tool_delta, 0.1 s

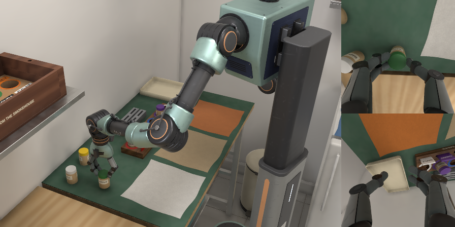R 158 942 1776, -26 94 20, -61 0 -80, 44, tips 0 -31 146, 12 30 146, -12 30 147. L -236 1029 1186, 0 100 0, 91 0 -42, 32, tips 0 24 145, 12 -24 146, -12 -25 146. Base. Camera 1106, 1 54 84, 100 -2 0

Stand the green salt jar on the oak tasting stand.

R500500500500500500501t500501500i500500500m500501500 L510500477500500500485t500484494i500513496m500514496 B500500500
